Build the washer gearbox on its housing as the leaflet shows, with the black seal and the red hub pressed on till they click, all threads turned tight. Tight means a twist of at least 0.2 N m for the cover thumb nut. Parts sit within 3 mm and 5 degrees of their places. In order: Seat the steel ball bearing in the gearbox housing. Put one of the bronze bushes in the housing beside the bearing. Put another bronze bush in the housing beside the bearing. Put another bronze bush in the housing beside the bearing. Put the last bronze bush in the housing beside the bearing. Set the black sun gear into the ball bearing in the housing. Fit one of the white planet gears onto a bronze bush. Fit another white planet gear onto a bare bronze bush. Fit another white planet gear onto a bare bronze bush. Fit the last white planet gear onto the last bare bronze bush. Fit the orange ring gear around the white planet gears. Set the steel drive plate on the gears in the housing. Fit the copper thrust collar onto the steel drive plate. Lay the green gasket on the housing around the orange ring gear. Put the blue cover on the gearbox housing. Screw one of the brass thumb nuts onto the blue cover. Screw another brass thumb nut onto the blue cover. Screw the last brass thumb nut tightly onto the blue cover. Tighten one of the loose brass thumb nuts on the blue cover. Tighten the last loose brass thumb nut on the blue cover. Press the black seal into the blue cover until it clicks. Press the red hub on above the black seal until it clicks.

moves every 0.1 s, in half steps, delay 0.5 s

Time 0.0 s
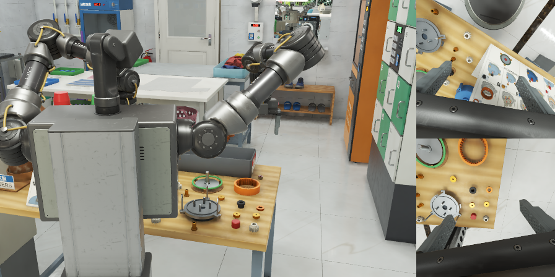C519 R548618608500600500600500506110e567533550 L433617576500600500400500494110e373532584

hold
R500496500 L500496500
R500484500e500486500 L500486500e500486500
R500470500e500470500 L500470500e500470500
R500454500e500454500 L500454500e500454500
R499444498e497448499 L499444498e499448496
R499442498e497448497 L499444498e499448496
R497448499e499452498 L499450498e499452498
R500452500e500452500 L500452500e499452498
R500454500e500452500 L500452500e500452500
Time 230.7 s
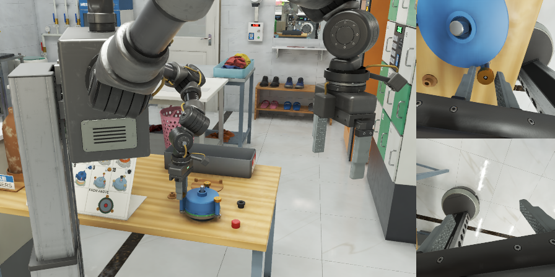C519 R555567416500600500526500403110e501482386 L477669582500600500476500403033e482574639

L500500500501368502500
L500500500500366500500
L500500500500366500500e496504501
L500500500500368500500
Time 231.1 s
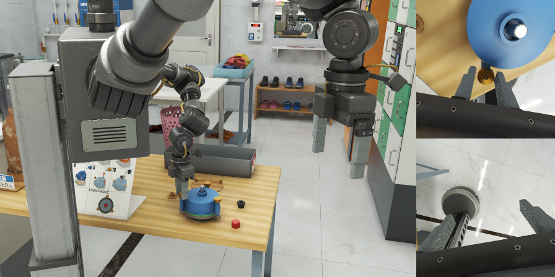C519 R555567416500600500526500403110e501482386 L477669582500600500560500420033e481575639

L500500500500370500500
L500500500500368500500
L497500499500368500500e496502501
L500500500500366500500
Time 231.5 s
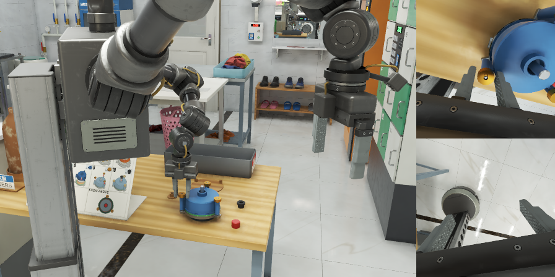C519 R555567416500600500526500403110e501482386 L477669582500600500600500494033e480577639

L500500500500374500500
L500500500500416500500
L498500501500460500500
hold
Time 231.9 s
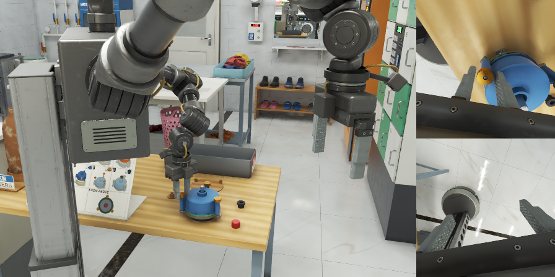C519 R555567416500600500526500403110e501482386 L477669582500600500569500572033e479578639

hold
hold
L500498500500512500486
L500498500500530500500
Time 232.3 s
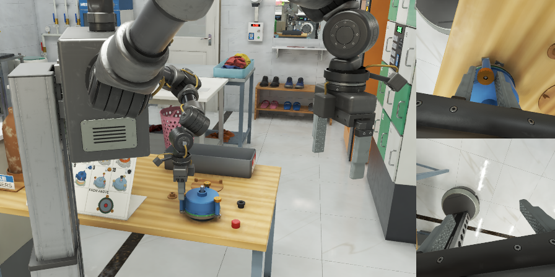C519 R555567416500600500526500403110e501482386 L477669582500600500499500600033e478578640

L500498500500568500500
L500500500500604500500e508492499
L500500500500626500500
L500500500500632500500
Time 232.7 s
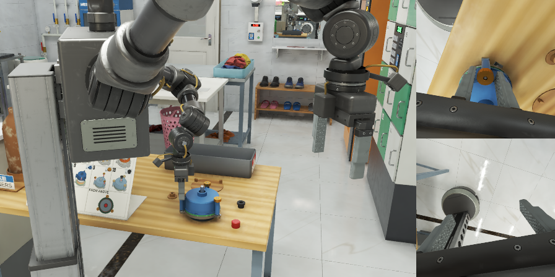C519 R555567416500600500526500403110e501482386 L477669582500600500494500600033e478579640

L500500500500632500492
L500500500500632500500e511490496
L500500500500632500500
L500500500500634500500
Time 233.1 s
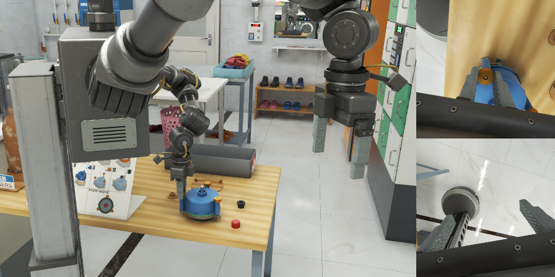C519 R555567416500600500526500403110e501482386 L477669582500600500533500595025e478578640

L500500500500632500500
L500500500500632500500
L500500500500632500500e509494495
L500500500500632500500
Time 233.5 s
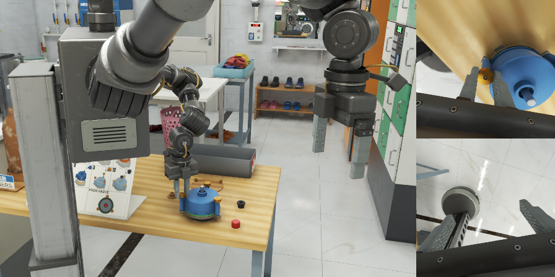C519 R555567416500600500526500403110e501482386 L477669582500600500593500537025e479577639

L500500500500632500500
L500500500500632500500e506494498
L498500501500634500500
L498500501500634500500
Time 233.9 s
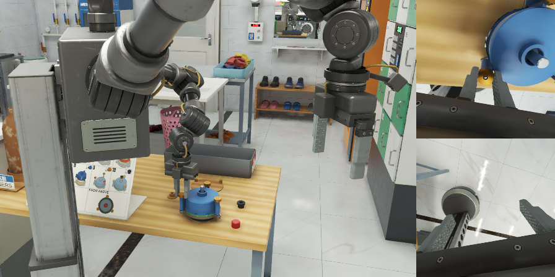C519 R555567416500600500526500403110e501482386 L477669582500600500588500452024e480576639

L498500501500634500500e506494498
L498500501500634500500
L498500501500634500500
L498502501500632500500e504494500
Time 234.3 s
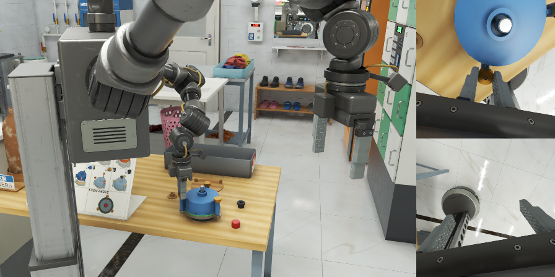C519 R555567416500600500526500403110e501482386 L477669582500600500521500402024e482575638

L498502501500632500500
L500502500500632500500
L500502500500632500500e506494500
L500502500500634500500
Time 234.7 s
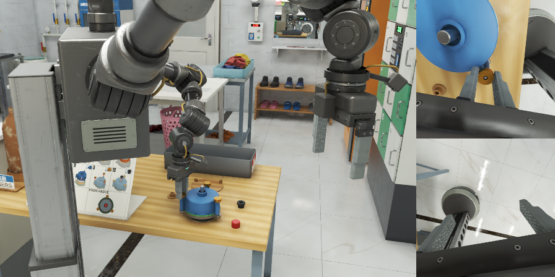C519 R555567416500600500526500403110e501482386 L477669582500600500438500422024e483574638

L500502500500632500500
L500502500500626500500e506494498
L500502500500586500500
hold
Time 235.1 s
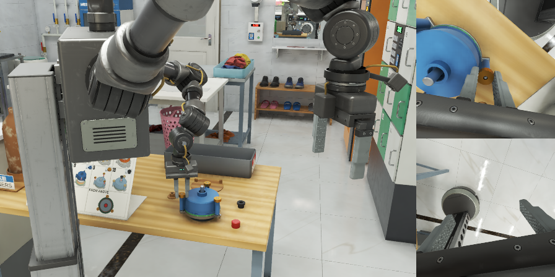C519 R555567416500600500526500403110e501482386 L477669582500600500400500497024e484573637

hold
hold
L500502500500488500510
L500502500500470500508
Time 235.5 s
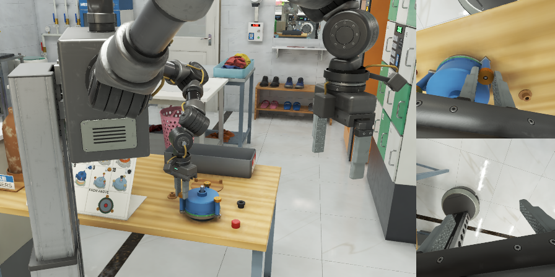C519 R555567416500600500526500403110e501482386 L477669582500600500432500574024e485571637

L500500500500434500500
L500500500500400500500
L500500500500378500500e495504504
L498500501500374500500
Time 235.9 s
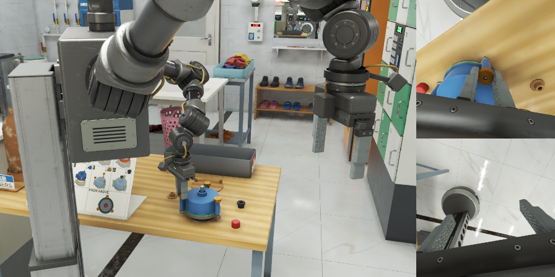C519 R555567416500600500526500403110e501482386 L477669582500600500446500584024e485571637

L500498500500372500500
L500500500500374500500e496504506
L502500499500372500500
L500500500500374500500
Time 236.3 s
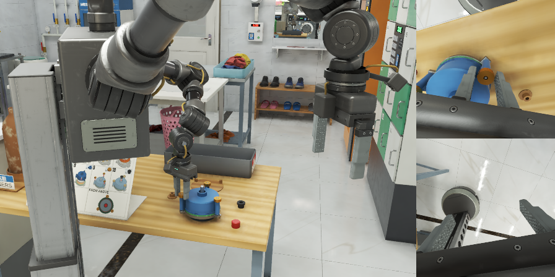C519 R555567416500600500526500403110e501482386 L477669582500600500419500559032e485572637

L500500500500374500500
L500500500500374500500e496504501
L500500500500374500500
L500500500500374500500
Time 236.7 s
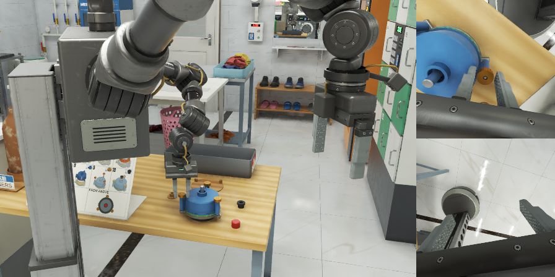C519 R555567416500600500526500403110e501482386 L477669582500600500402500480032e483573638

L498500501500372500500
L500500500502374499500e499506498
L498500501500374500500
L500500500500374500500
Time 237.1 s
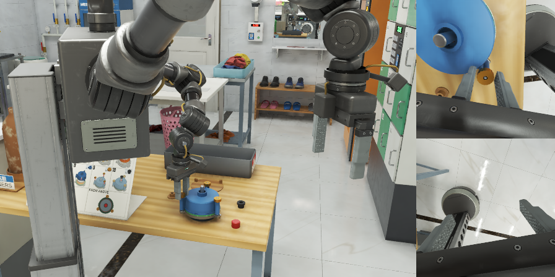C519 R555567416500600500526500403110e501482386 L477669582500600500449500414032e482574638

L498500501500374500500e498504501
L500500500500374500500
L500500500500372500500
L500500500500374500500
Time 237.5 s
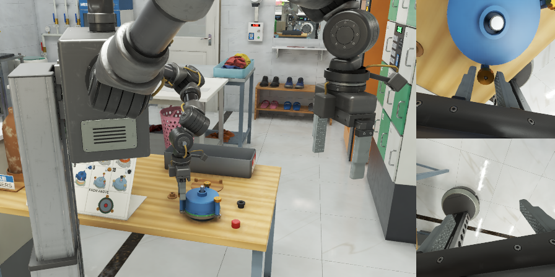C519 R555567416500600500526500403110e501482386 L477669582500600500530500404032e481575639

L500500500500374500500
L500500500500380500500e498500501
L500500500500420500500
L500500500500462500500
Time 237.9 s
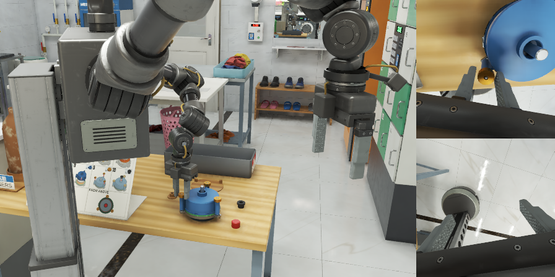C519 R555567416500600500526500403110e501482386 L477669582500600500590500457032e481576639

hold
hold
hold
L500498500500514500467
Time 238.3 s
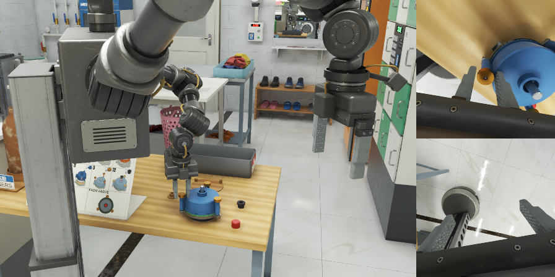C519 R555567416500600500526500403110e501482386 L477669582500600500593500537032e479577639

L500498500500530500500
L500500500500566500500
L499500498500596500500
L500500500500618500500
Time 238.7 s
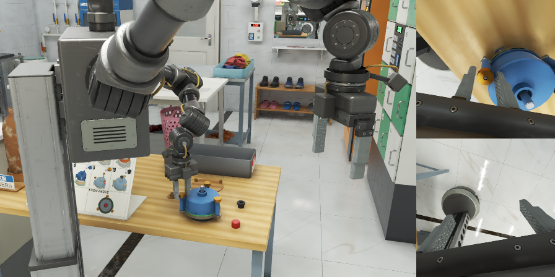C519 R555567416500600500526500403110e501482386 L477669582500600500585500552032e479577639

L500500500501622502500e509494496
L500500500501626502500
L500500500500626500500e509492495
L500500500500626500500
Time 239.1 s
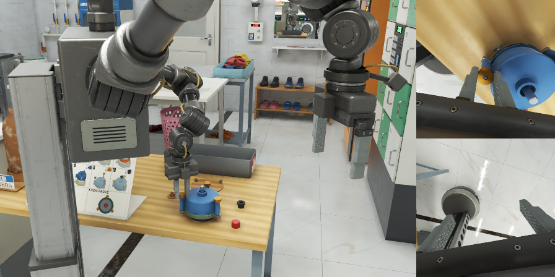C519 R555567416500600500526500403110e501482386 L477669582500600500594500534025e479577639

L500500500500624500500
L500500500500626500500e507494495
L498500501500620500500
L498500501500608500500
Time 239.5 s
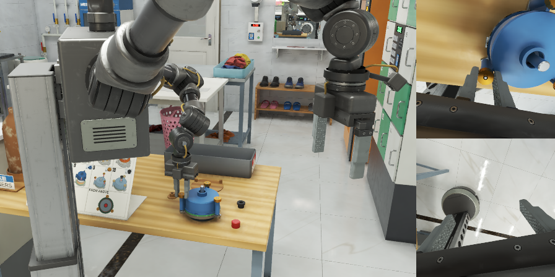C519 R555567416500600500526500403110e501482386 L477669582500600500591500458025e480576639

L498500501500592500500
L498500501500580500500
L498500501500578500500e508494493
L498500501500576500500
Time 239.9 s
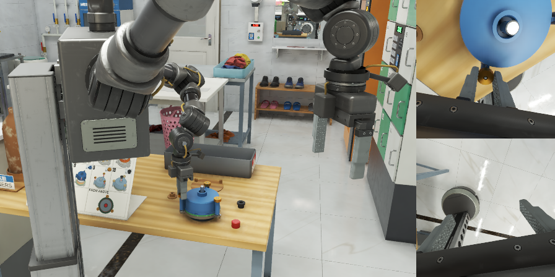C519 R555567416500600500526500403110e501482386 L477669582500600500531500405025e481575638

L498500501500576500500
L500500500500576500500
L500500500500578500500
L500500500500578500500
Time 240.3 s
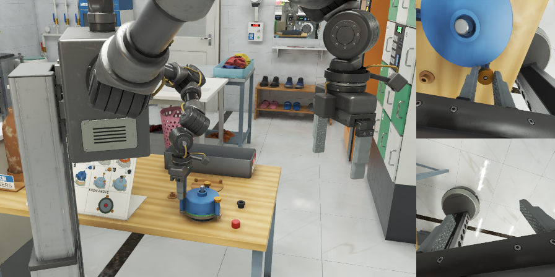C519 R555567416500600500526500403110e501482386 L477669582500600500467500406025e482574638

L500500500500576500500
L500500500500576500500e506494498
L500500500500578500500
L500500500500578500500
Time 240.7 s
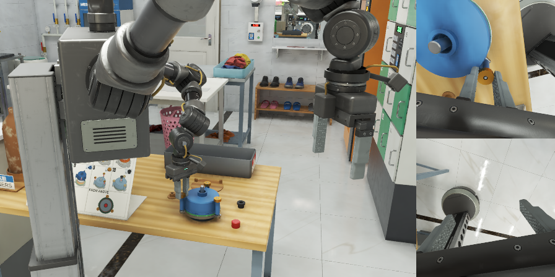C519 R555567416500600500526500403110e501482386 L477669582500600500426500433025e483573638

L500500500500576500500
L500500500500560500500
L500500500500542500500
L500500500500528500500
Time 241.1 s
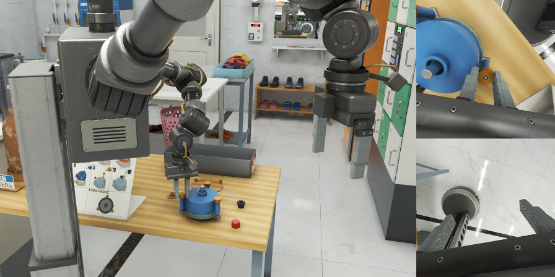C519 R555567416500600500526500403110e501482386 L477669582500600500403500477025e483573638

L500500500500526500500e504496499
L500500500500528500500
L500500500500528500500
L500500500500528500500
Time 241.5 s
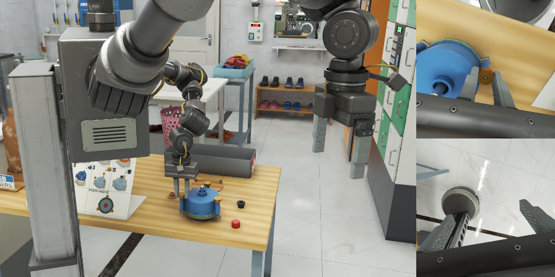C519 R555567416500600500526500403110e501482386 L477669582500600500403500525024e484572638

L500500500500496500500
hold
hold
hold
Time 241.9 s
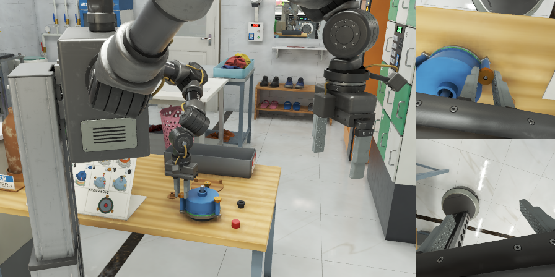C519 R555567416500600500526500403110e501482386 L477669582500600500409500541023e484572637

hold
L500500500500498500517
hold
hold
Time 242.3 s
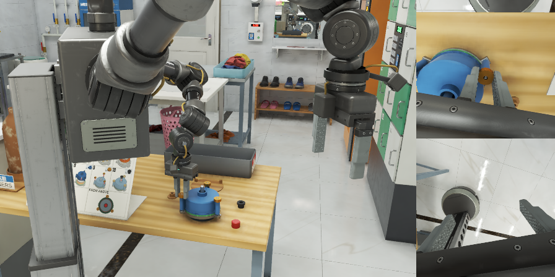C519 R555567416500600500526500403110e501482386 L477669582500600500410500545023e484572637

hold
hold
hold
L500484500500490500500
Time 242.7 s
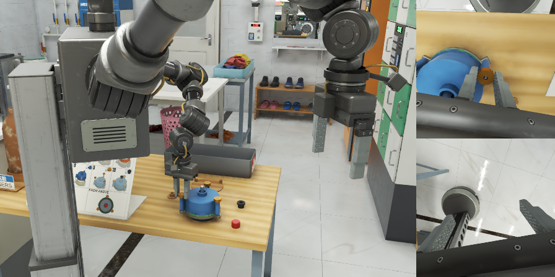C519 R555567416500600500526500403110e501482386 L477669582500600500410500544034e484572637

L500468500500476500500
L504456499500444500500
L504458499500412500500
L509462496500390500500e519468495
L514466497500384500500e522466490
L520468497500386500500
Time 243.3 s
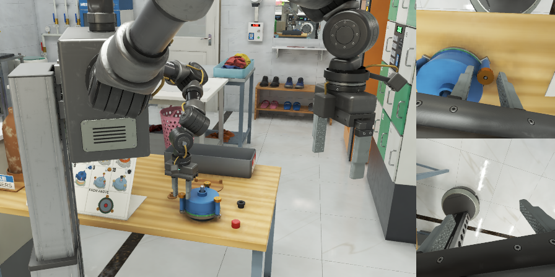C519 R555567416500600500526500403110e501482386 L477669582500600500409500542040e484572637

L526472495500384500500
L531478492500384500500
L535484491501384502500
L537490490500384500500e518482487
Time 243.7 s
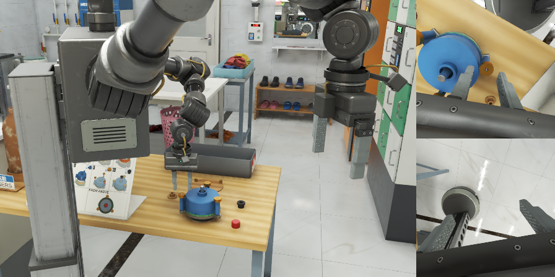C519 R555567416500600500526500403110e501482386 L478661581500600500400500493040e487566637

L538494492500384500500e516484485
L537498490500384500500e515488488
L540500492500386500500
L539504490500384500500
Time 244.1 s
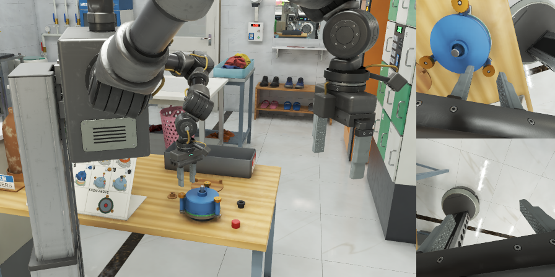C519 R555567416500600500526500403110e501482386 L482655580500600500432500427040e490561636

L537506490500384500500
L537508490500384500500
L538508492500386500500e508508486
L536512493500384500500e508506488
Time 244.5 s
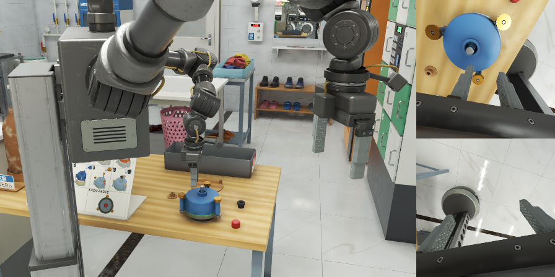C519 R555567416500600500526500403110e501482386 L490654579500600500501500400040e493558633

L535514491500384500500
L533518492500386500500
L531522492500386500500
L528526494500386500500
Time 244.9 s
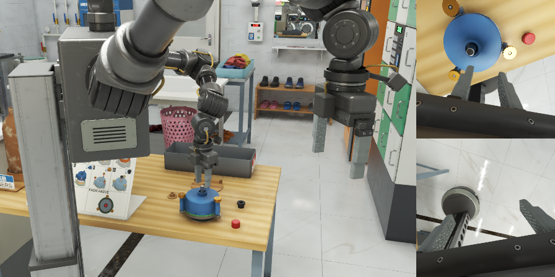C519 R555567416500600500526500403110e501482386 L497655577500600500570500428040e495559631

L521530494500384500500
L516532496500388500500e495532491
L510534498499398498500e493532492
L504536499501428497500
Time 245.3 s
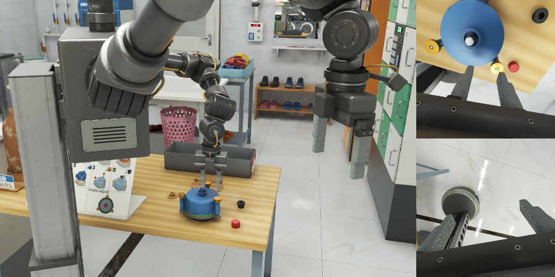C519 R555567416500600500526500403110e501482386 L504657575500600500600500496040e496561629

L502532499500464500500
L500520500500490500500
L500508500500498500500
hold
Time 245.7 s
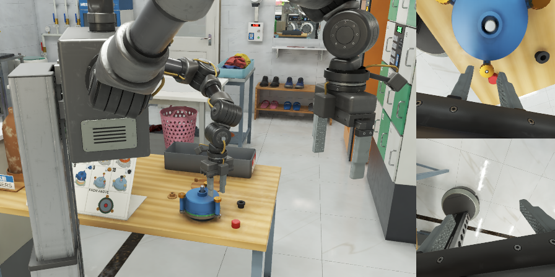C519 R555567416500600500526500403110e501482386 L508663574499600500576501565040e495568627

hold
hold
L500500500500512500460
L500500500500528500500
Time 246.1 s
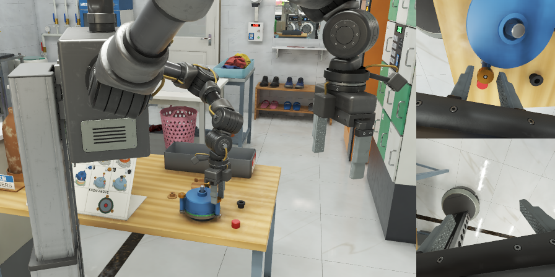C519 R555567416500600500526500403110e501482386 L509669574500600500551500586040e494572626

L500500500500562500500
L500500500500594500500
L500500500500614500500e513478495
L500500500500620500500
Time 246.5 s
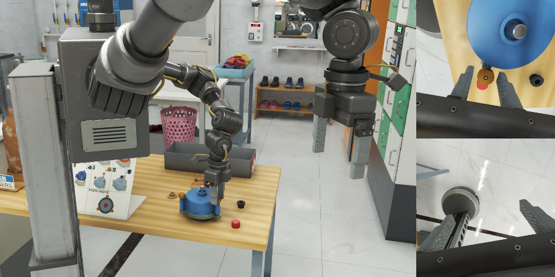C519 R555567416500600500526500403110e501482386 L509669574500600500551500586040e494572626

L500500500500622500500
L500500500500620500500e512480493
L499500498500622500500
L499500498500622500500e515476490
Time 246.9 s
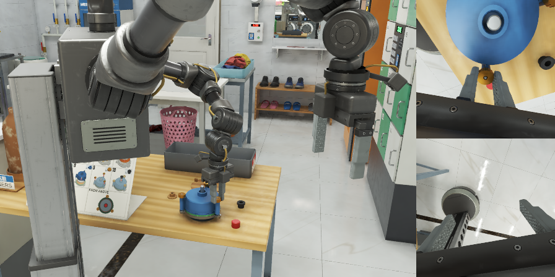C519 R555567416500600500526500403110e501482386 L509669574500600500583500555025e495571626

L497500499500620500500
L497500499500620500500
L497500499500622500500e515476488
L497500499500618500500e507488495
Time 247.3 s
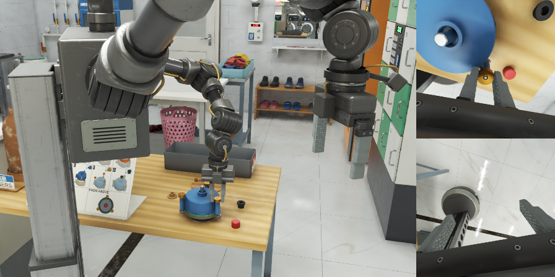C519 R555567416500600500526500403110e501482386 L509669574500600500598500480025e498567625

L498500501500606500500
L501500502500588500500
L501500502500562500500
L502500499500542500500e500502500
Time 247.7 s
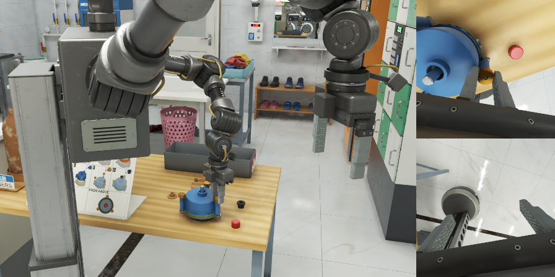C519 R555567416500600500526500403110e501482386 L509669574500600500554500416025e500563623

L502500499500530500500
L502500499500526500500e492514507
L502500499500526500500
L502500499500530500500
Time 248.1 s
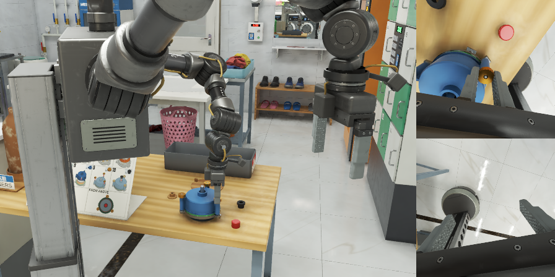C519 R554567416500600500526500403110e501482386 L509669574500600500492500400023e502561621

L502500499500546500500
L502500499500560500500
L502500499500556500500
L502500499500540500500
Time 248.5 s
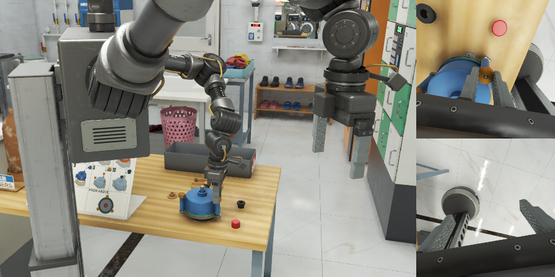C519 R555567416500600500526500403110e501482386 L509669574500600500472500404023e501562622

L502500499500530500500e495508504
L501500497500528500500
L501500497500526500500e492512507
L499500498500526500500
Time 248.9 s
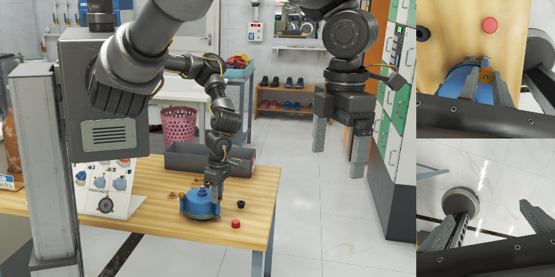C519 R555567416500600500526500403110e501482386 L509669574500600500444500417023e501561622

L499500498499526498500
L499500498500528500500
L499500498500528500500
L499500498500528500500
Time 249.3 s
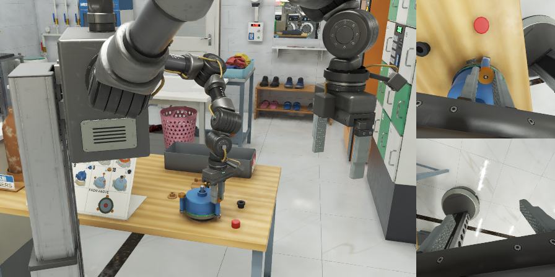C519 R555567416500600500526500403110e501482386 L509669574500600501428500430023e501562622

L499500498498528501500
L499500498498528501500
L499500498500528500500
L499500498500528500500
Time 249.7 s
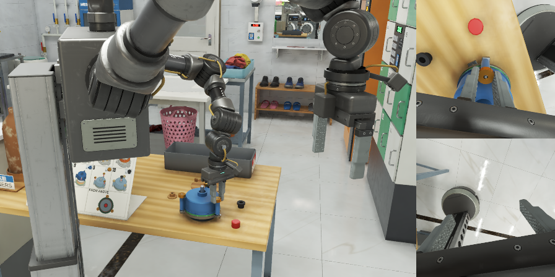C519 R555567416500600500526500403110e501482386 L509669574500600501418500443023e501562622

L499500498500528500500e499502503
L500500500500492500500e498504501
hold
hold
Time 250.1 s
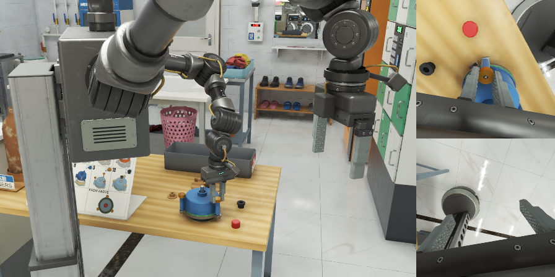C519 R555567416500600500526500403110e501482386 L509669574500600500409500458023e501561622

hold
hold
L500500500500496500517
hold
